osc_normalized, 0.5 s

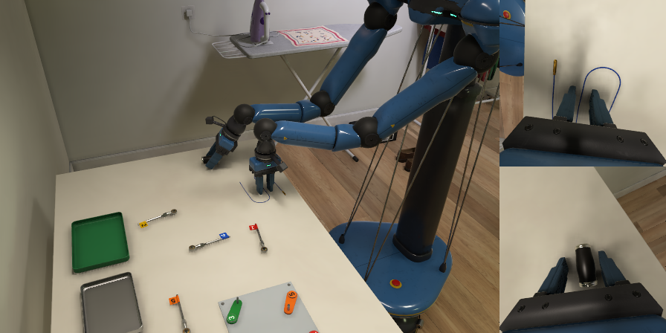R 731 -251 18, 54 -19 -82, -33 -94 0, 58. L 617 -17 12, 0 0 -100, 100 3 0, 28. Base. Camera 1126 1072 888, -32 -77 -55, -92 39 -1

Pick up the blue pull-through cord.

[0.000, 0.001, 0.003, 0.000, 0.000, 0.000, 0.73, -0.005, 0.002, -0.006, 0.000, 0.000, 0.000, 1.00, 0.000, 0.000, 0.000]
